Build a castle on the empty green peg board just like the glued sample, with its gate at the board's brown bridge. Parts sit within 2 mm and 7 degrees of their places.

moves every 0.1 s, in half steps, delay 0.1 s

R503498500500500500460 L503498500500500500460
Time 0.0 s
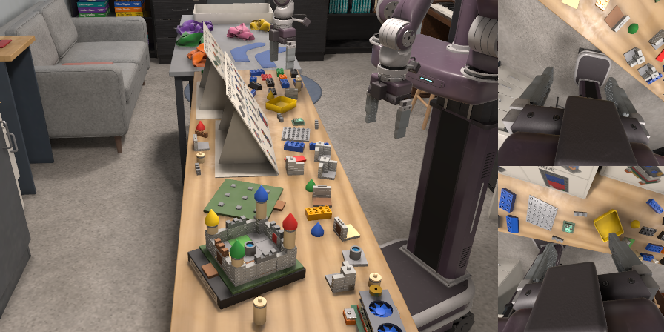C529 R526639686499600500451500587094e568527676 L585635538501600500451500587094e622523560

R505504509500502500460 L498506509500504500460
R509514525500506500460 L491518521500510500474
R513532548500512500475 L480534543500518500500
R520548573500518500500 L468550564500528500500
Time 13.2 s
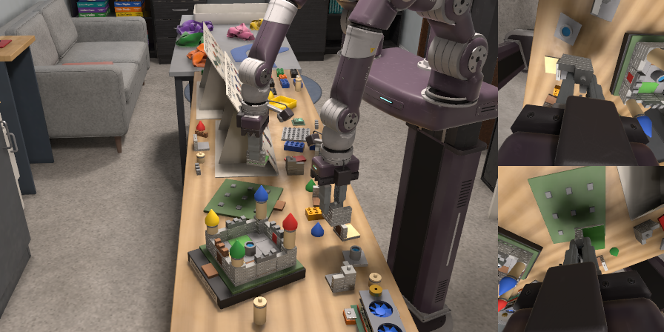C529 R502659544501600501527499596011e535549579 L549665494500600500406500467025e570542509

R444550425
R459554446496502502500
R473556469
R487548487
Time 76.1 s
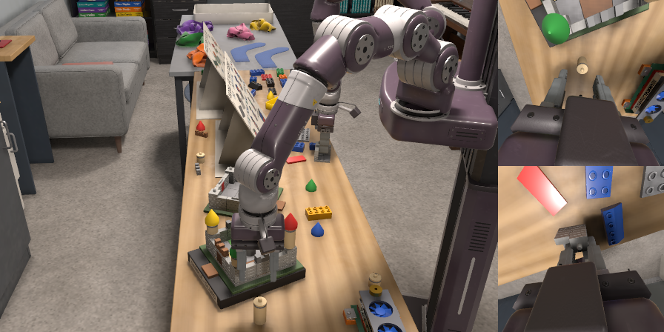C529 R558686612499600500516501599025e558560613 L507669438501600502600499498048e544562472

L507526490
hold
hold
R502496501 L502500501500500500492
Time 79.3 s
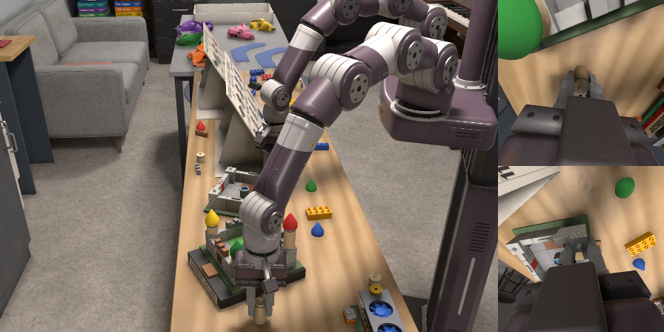C529 R517676553500600500596500471025e557565576 L508687436500600500600500499024e542578468

R503500502
hold
hold
R498504499
R494514495
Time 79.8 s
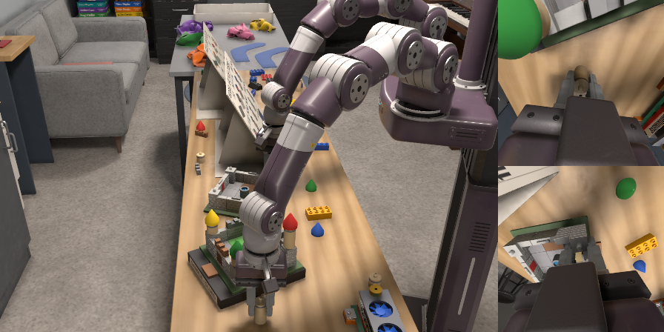C529 R517676553500600500596500471025e556566576 L508687436500600500600500499024e542578468

R494520495498500499500
R497520498
R498516499
R497510498
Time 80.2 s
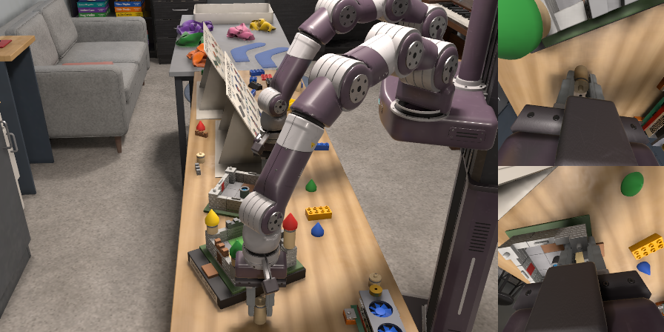C529 R515680552501600500596499471025e555571575 L508687436500600500600500499024e542578468

R498506499
R500504500
R502506501
R502508501
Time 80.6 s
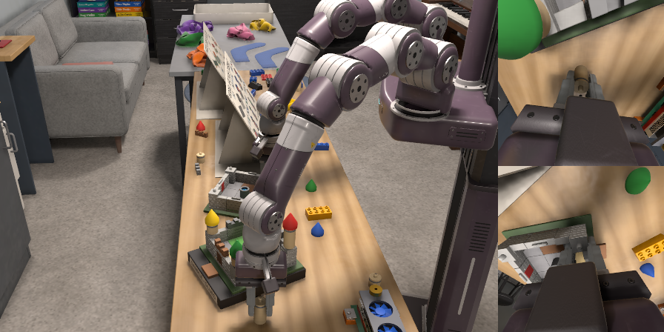C529 R515682552501600500596499471025e555573575 L508687436500600500600500499024e542578468

hold
hold
R502498501
hold
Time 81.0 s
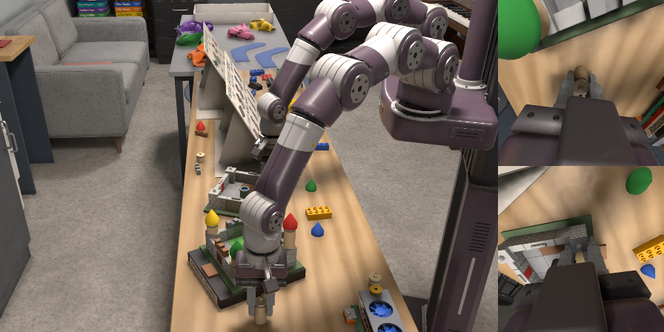C529 R515683552500600500596500471025e555574575 L508687436500600500600500499024e542578468

hold
hold
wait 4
R502498501500500500512
hold
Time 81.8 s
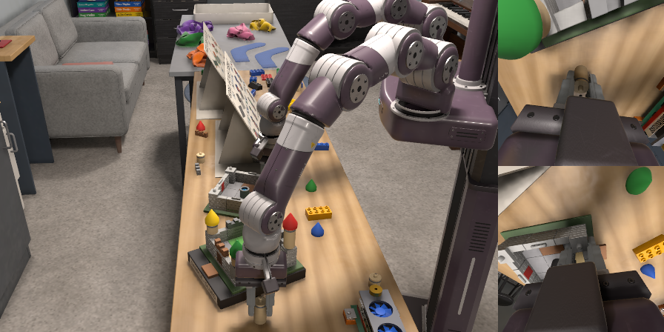C529 R515683552500600500596500471025e555574575 L508687436500600500600500499024e542578468

hold
R504484501 L503482502
R504464501499500502497 L503460502
R505446509 L505428504
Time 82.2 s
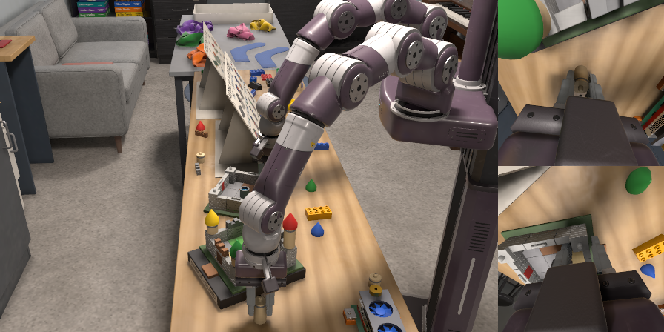C529 R515682551500600500596499471037e555573575 L508686436500600500600500499024e542577468

R510436523 L504398505
R521442549501498498500 L501384521
R532458580501494498500 L500384543
R538472602500494500500 L496388560
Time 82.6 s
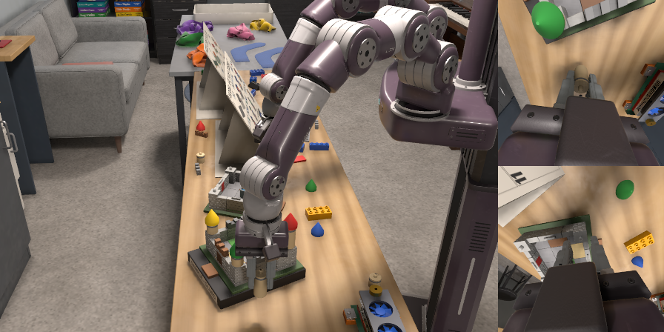C529 R517670556500600499596500471034e557560579 L508667437500600500600500499024e545560472

R542482610501494498500 L492392572
R545492613501494498500 L488418584501502498500
R545502613501494498500 L481450597
R545510613501494498500 L474480609
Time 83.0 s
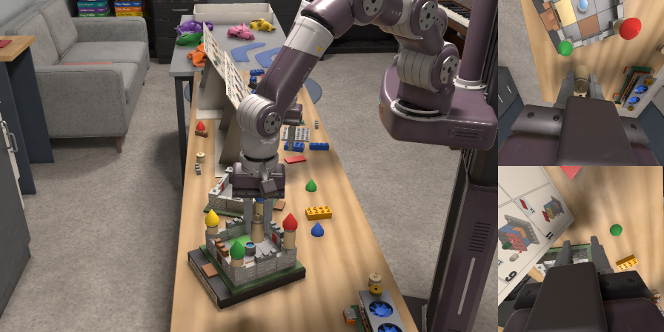C529 R525666579499600499597500476034e559550591 L506646452500600499600500498024e548542484

R545512613501494498500 L470498618
R545514615501494498500 L466508623503502500500
R545514613501494498500 L466510623
R545512613502494501500 L465516622
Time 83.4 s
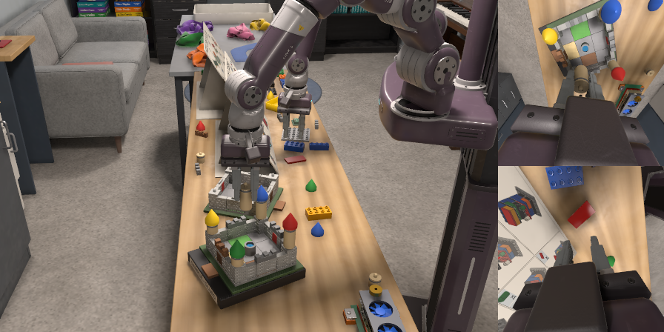C529 R533669603500600499598500480034e559547607 L499644476501600499600499498024e544538497

R545512613502494501500 L461524619
R545512613503494500500 L461534616
R545514613501494498500 L462542615
R545514613501494498500 L462546612
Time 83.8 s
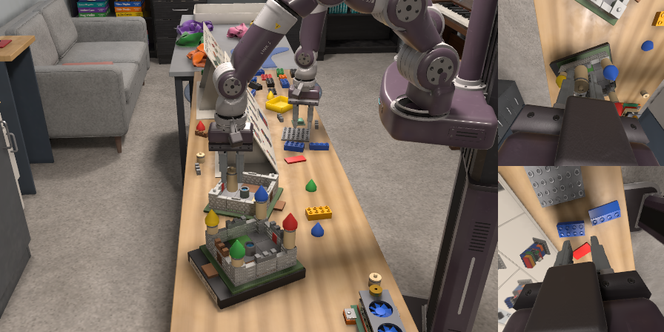C529 R542672627499600499599501484034e561548625 L491650501501600499600499497024e538541510

R545514613503494500500 L460546611
R545512613502494501500 L464544603502502501500
R545512613502494501500 L469540592
R542516603503494500500 L476530570
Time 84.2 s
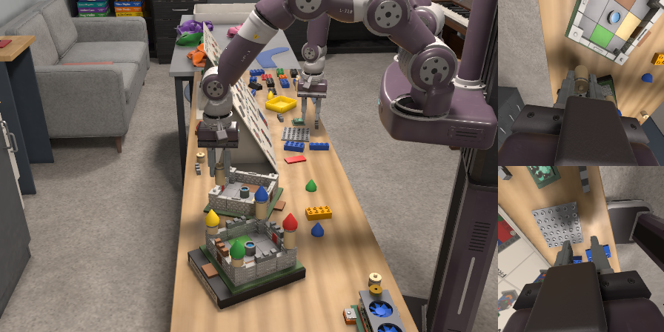C529 R551675652499600499599501489034e567550644 L482660524502600499600498497024e530552523

R536522588501494498500 L483518548
R525524559 L491510525
R516526532503498500500
R507520513
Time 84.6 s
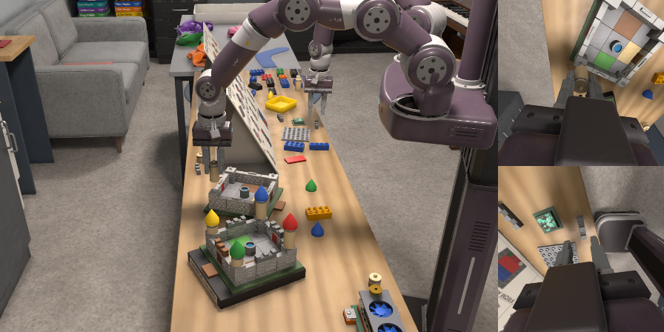C529 R557679670499600499600501492034e573555657 L478665535501600499600499497024e527558529

hold
hold
hold
hold
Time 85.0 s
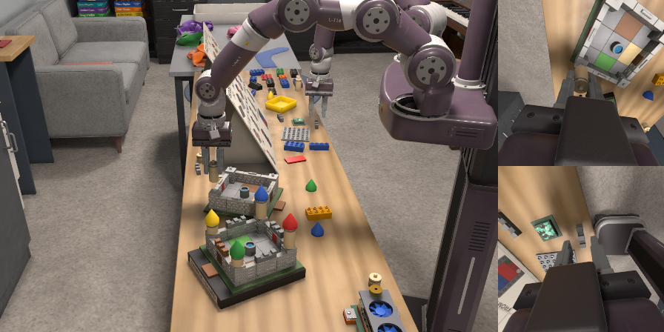C529 R558682672499600500600501493034e573558659 L478665535501600500600499497024e527558529

hold
hold
R502498497 L502500497
hold
R501498498
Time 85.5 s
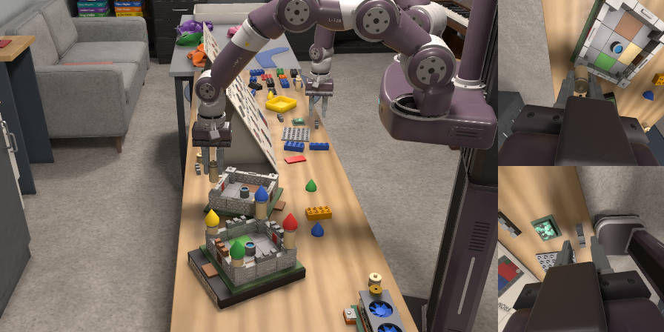C529 R558682672499600500600501493034e573558659 L478665535501600500600499497024e527558529

hold
R501498498500500500492
R501508498
R501520498
R502530501
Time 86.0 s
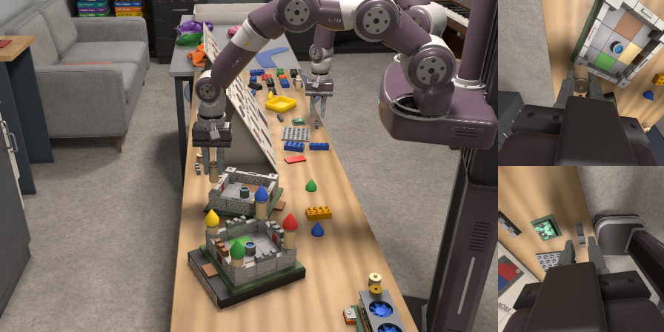C529 R558683672499600500600501493026e573558659 L478665535501600500600499497024e527558529

R502532501500500500492
R500528500
R500520500
R501510498
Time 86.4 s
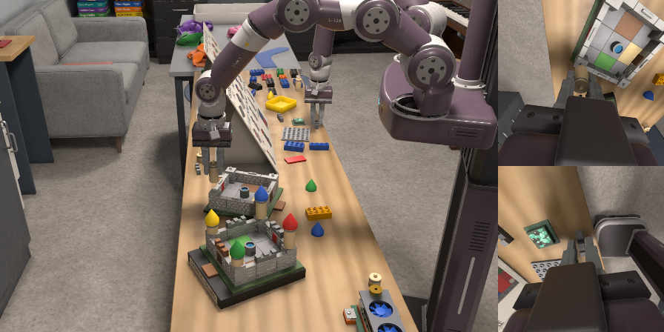C529 R558689672500600500600500493018e571565660 L478665535501600500600499497024e527558529

hold
hold
R503498500502500501482
hold
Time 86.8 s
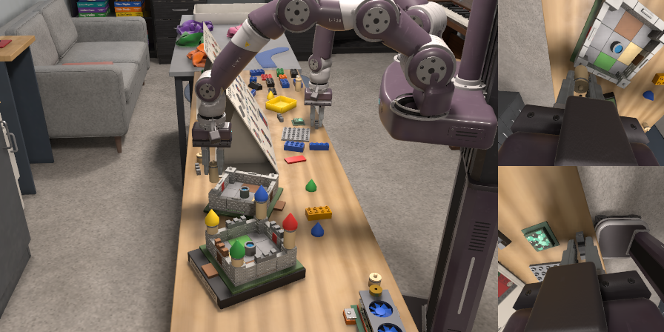C529 R558691672500600500600500493018e571566661 L478665535501600500600499497024e527558529

hold
hold
hold
hold
L501510498
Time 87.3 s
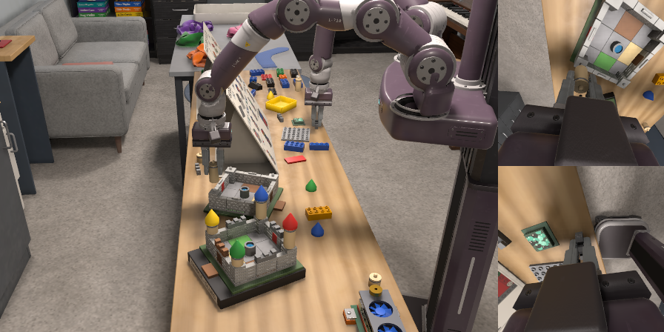C529 R558691672499600501600501493012e571566661 L478665535501600500600499497024e527558529

L501522498
L501526498502500501500
L501522498
L503516500
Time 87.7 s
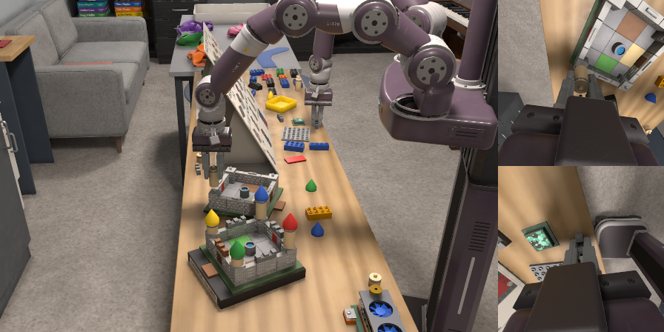C529 R558691672499600501600501493012e571566661 L478669535501600500600499497024e526561529

L503510500
L503508500
L501506498
L501506498
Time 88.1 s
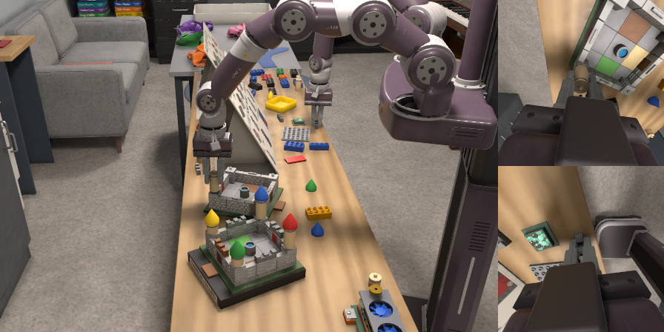C529 R558691672499600501600501493012e571566661 L478672535501600500600499497024e526563529

L501504498
hold
hold
L501502498500500500513
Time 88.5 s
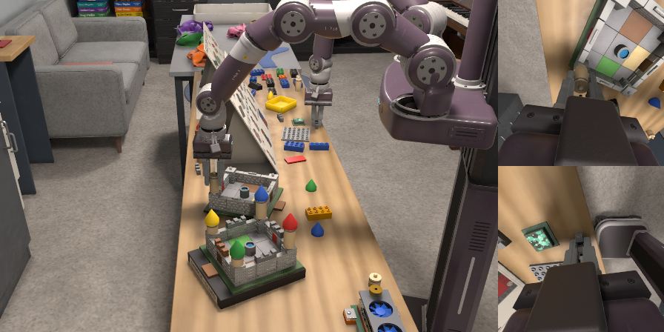C529 R558691672499600501600501493012e571566661 L478673535501600500600499497024e525564529

hold
hold
L500498500
R501488498 L502484501
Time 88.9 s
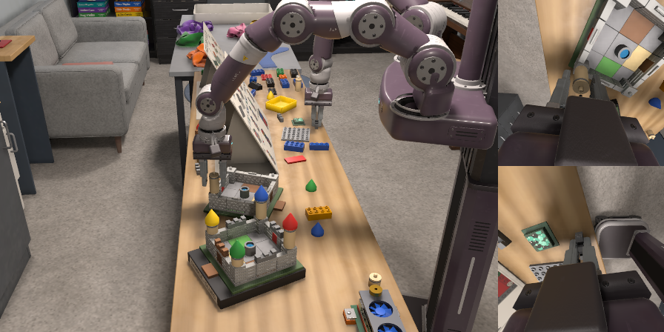C529 R558691672499600501600501493012e571566661 L478674534501600500600499497037e525565529

R501466498 L503462500
R502440497 L502436494500500500497
R502418494 L503418487
R498422476498496499500 L502420464500498500500
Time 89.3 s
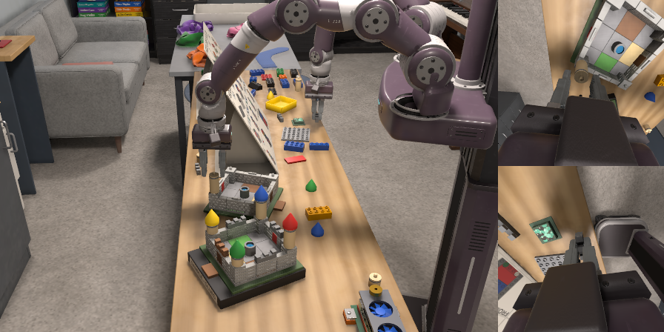C529 R558682672499600501600501493012e572560659 L478664534500600500600500497034e527559529

R495448448498490499500 L501440430500496500500
R488474417500484497500 L499462419500494497500
R480488391498480499500 L499476429
R477496379500478500500 L499486452500498500500
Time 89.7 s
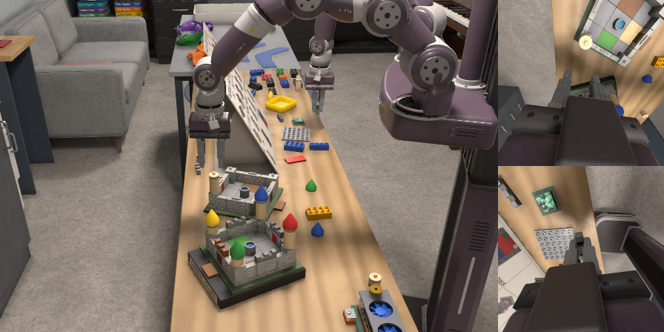C529 R556672659500600501600500501012e572548650 L478653521501600500600499500034e530550522

R478498377499476502500
R475498378497474500500 L504496495
R474498376497474500500
R469500376498472499500 L502498501
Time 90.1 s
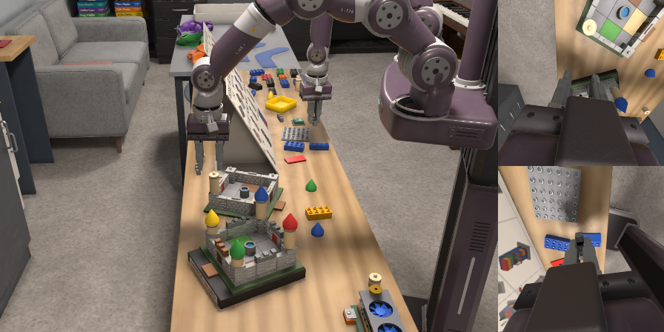C529 R550672633499600501598500519012e565547631 L478651517500600501600500500034e531549518

R467500379498470499500
R461498380499470502500
R460498381499468502500
R455498382497464500500
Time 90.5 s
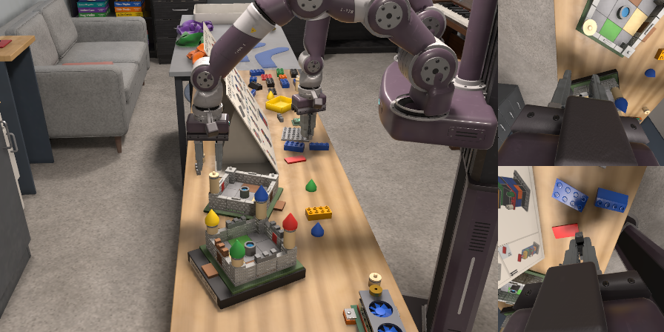C529 R542672606499600501592500540012e561547610 L477652517501600500600499500034e531549518

R448498384497462500500
R441500389497460500500
R433500393497458500500
R423498400497454500500
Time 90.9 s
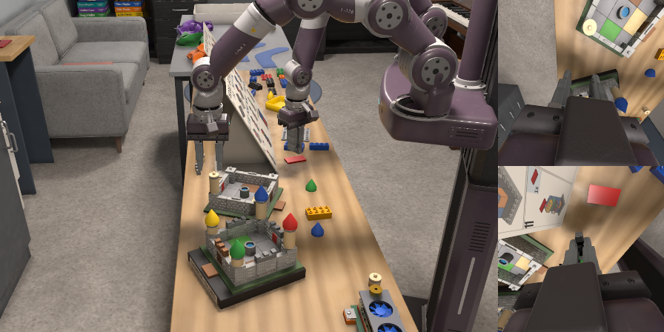C529 R530672582500600501576500564012e559551593 L478652516500600500600500500034e531549518

R413498410497448500500
R408498429499446502500
R405500452499450502500
R420500473498458503500
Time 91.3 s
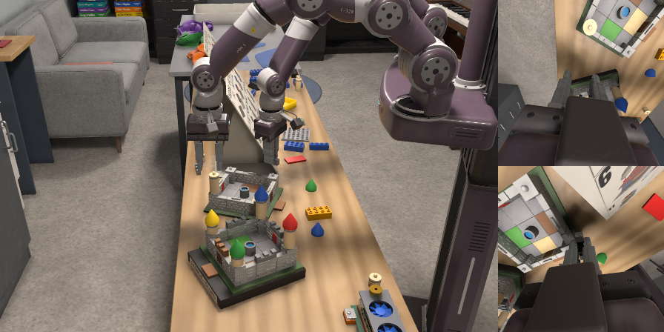C529 R512671564500600501547499588012e555561583 L477652516500600500600500500034e531549519

R444498487498470503500
R468498496499482502500
R487498500
hold
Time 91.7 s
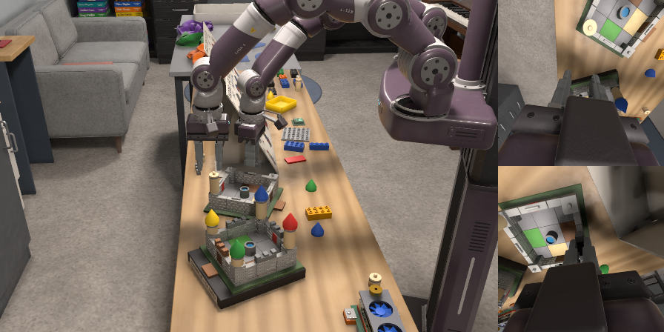C529 R501671562500600500530500596012e551570583 L477652517500600500600500500034e531549519

hold
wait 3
R503498502 L502498504
hold
L503496502
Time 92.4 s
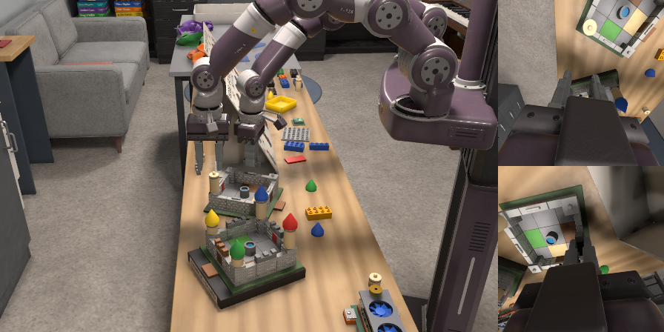C529 R501671562499600500530500596012e551570583 L477652517501600500600499500034e531549519

hold
hold
R502508501
R502520501499500502500
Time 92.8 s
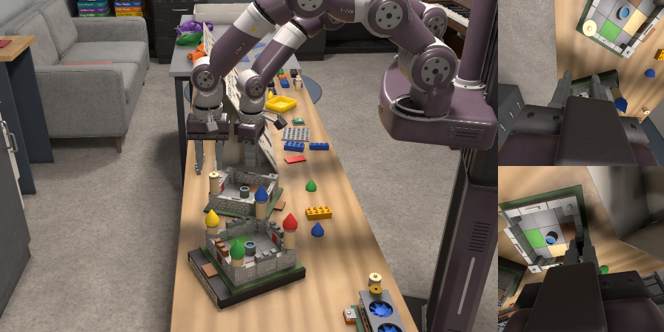C529 R501671562499600500530500596012e551570583 L477651517501600500600499500034e531549519

R503522500
R503516500
R504510501 L503498502
R503508502
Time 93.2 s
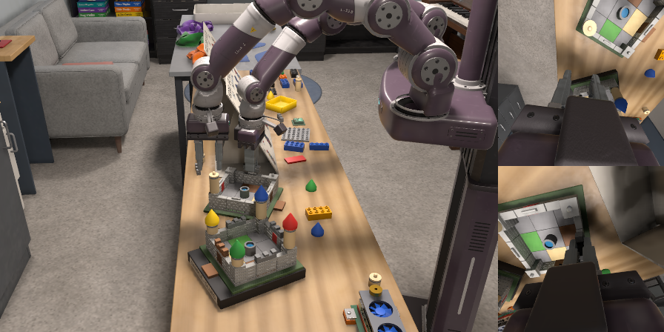C529 R501676561499600499530501596012e550574583 L477651517501600500600499500034e531549519

R502506501
R502506501
R502506501
R502506501
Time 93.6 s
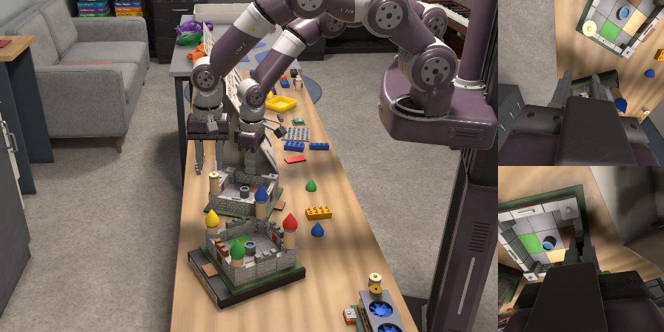C529 R501678561499600499530501596012e550575583 L478651517500600500600500500034e531549519

R502504501
hold
hold
R502498501
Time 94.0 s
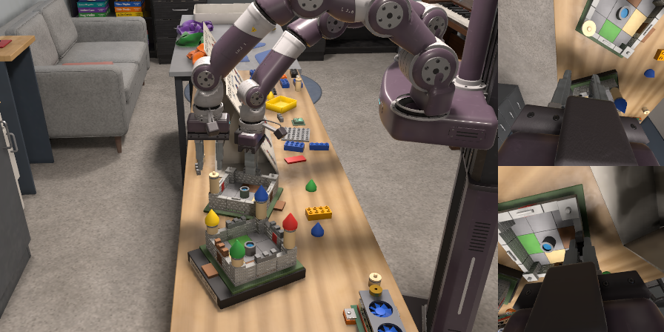C529 R501678561499600499530501596012e550576583 L478651517500600500600500500034e531549519

hold
hold
hold
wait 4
R503498502500500500511
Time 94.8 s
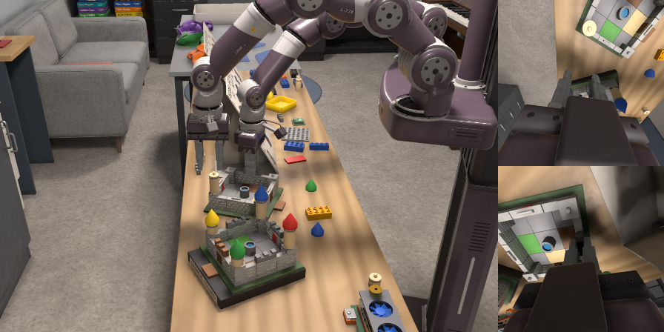C529 R501678561499600499530501596012e550576582 L478651517501600500600499500034e531549519

hold
hold
hold
R506494499
R519482495499506502500
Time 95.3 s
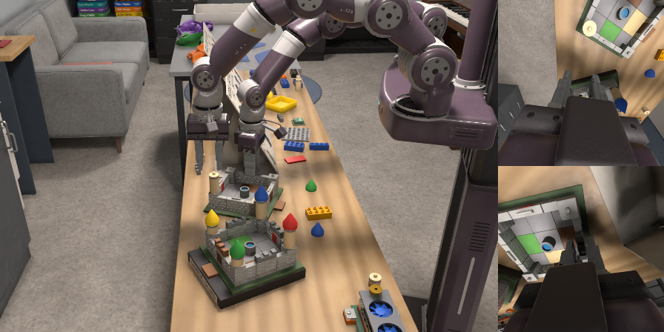C529 R501678562499600499530501596023e550576583 L477651517501600500600499500034e531549519

R539470495499512502525
R562458508500518500500
R579454525501524498500
R586470556501526498500
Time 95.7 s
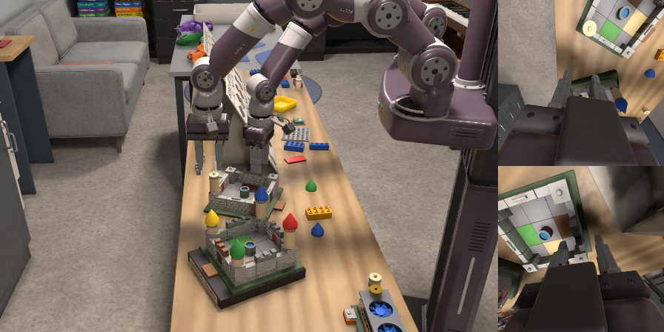C529 R508673561498600499537502593048e554565582 L477652517501600501600499500034e531549519

R584488585501526498500
R575498603500524497500
R566500611500520497500
R558500615501516498500
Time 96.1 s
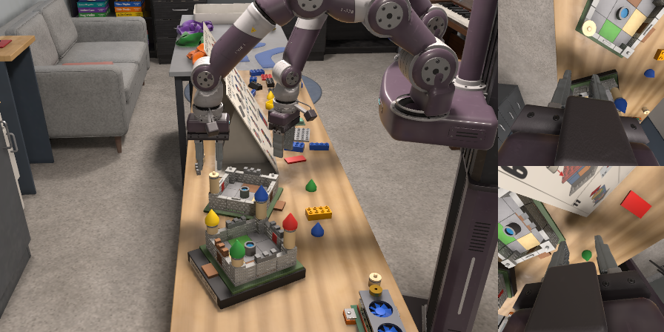C529 R525669577498600499554502584048e559552590 L478651517501600501600499500034e531549519

R554500617501516498500
R550500619501514498500
R545502618501512498500
R544502620501514498500
